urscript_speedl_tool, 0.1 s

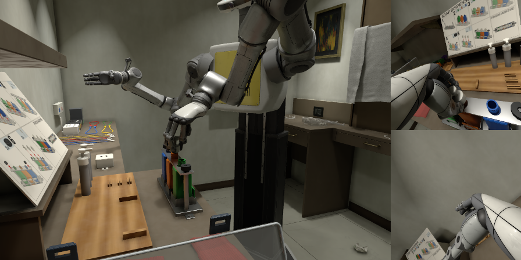R -445 -15 1214, -1 4 -100, -100 9 1, 104, tips 9 -10 133, 25 112 135, 7 113 135, -11 113 131. L -62 203 760, -22 98 -2, 57 14 81, 22, tips 15 -31 134, 26 -70 135, 7 -68 135, -11 -47 60. Base. Camera 361, 0 20 98, 100 1 0

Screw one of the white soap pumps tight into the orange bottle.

speedl(in_tool([0.000, 0.000, 0.000, 0.00, 0.00, 0.00]), a=5) # right
rq_move(0) # right
set_thumb([0.000, 0.000, 0.000]) # right
set_index([0.000, 0.000, 0.000]) # right
set_middle([0.000, 0.000, 0.000]) # right
set_ring([0.000, 0.000, 0.000]) # right
speedl(in_tool([-0.004, -0.007, -0.005, -0.03, -0.10, 0.35]), a=5) # left
rq_move(237) # left
set_thumb([0.000, 0.000, 0.000]) # left
set_index([0.000, 0.000, 0.000]) # left
set_middle([0.000, 0.000, 0.000]) # left
set_ring([0.000, 0.000, 0.000]) # left
set_base([0.000, 0.000, 0.00])
